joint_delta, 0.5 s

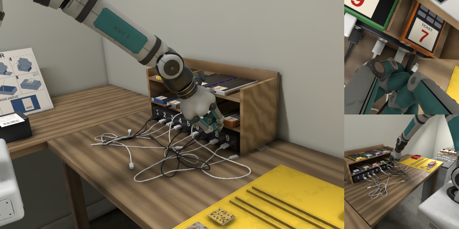R joints 7 22 108 10 17 92, 697 -63 82, 55 -2 -84, -25 -96 -14, 3, tips 0 -8 144, -21 7 90, 4 5 145, 13 2 115, 10 -9 115. Torso joints 549. Base. Camera 165 -793 459, 45 83 -34, 86 -50 -7

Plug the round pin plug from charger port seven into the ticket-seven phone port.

R500500500500500500519t500489498i501500502m508511502r497485485l506513484 B500500500
